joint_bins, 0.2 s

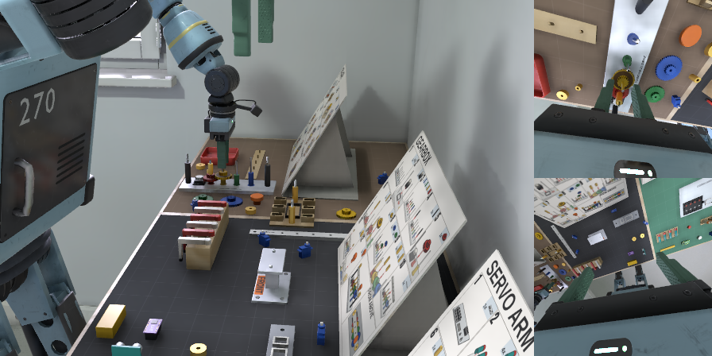R joints 115 14 -69 85 -78 115 -104, 430 -43 479, 0 0 -100, 0 -100 0, 110. L joints 45 107 -85 110 87 -40 13, 176 593 76, -1 0 -100, 14 -99 -1, 32. Torso joints 503. Base. Camera 650 -871 600, -22 91 -35, 97 24 0

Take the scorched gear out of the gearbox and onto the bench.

128 128 128 128 128 128 128 255 125 121 125 122 124 133 131 73 128 128 128 128
